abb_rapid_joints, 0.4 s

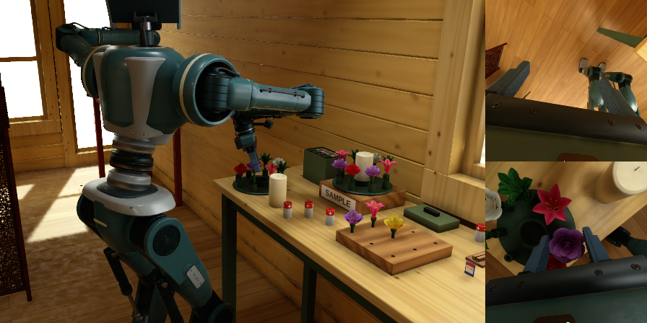R joints 80 21 -101 107 -114 94 -41, 407 -79 100, 18 -25 -95, -77 -64 3, 52. L joints -13 108 17 105 108 -88 20, 382 439 296, 0 0 -100, 0 -100 0, 110. Torso joints 416. Base. Camera -777 -1066 595, 71 63 -30, 67 -75 1
T_ROB_R: MoveAbsJ [80.3,20.7,-100.6,107.1,-113.6,93.8,-41.1], vmax, fine, tool0;
T_ROB_R: g_MoveTo 51.8;
T_ROB_L: MoveAbsJ [-13.1,108.5,16.8,105.0,108.1,-88.1,19.5], vmax, fine, tool0;
T_ROB_L: g_MoveTo 110.0;
Set_torso [416.1];
Set_base [0.0,0.0,0.0];

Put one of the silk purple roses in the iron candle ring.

T_ROB_R: MoveAbsJ [78.1,20.2,-102.4,105.4,-116.3,91.7,-41.0], vmax, fine, tool0;
T_ROB_R: g_MoveTo 49.7;
Set_base [0.0,-0.1,0.0];
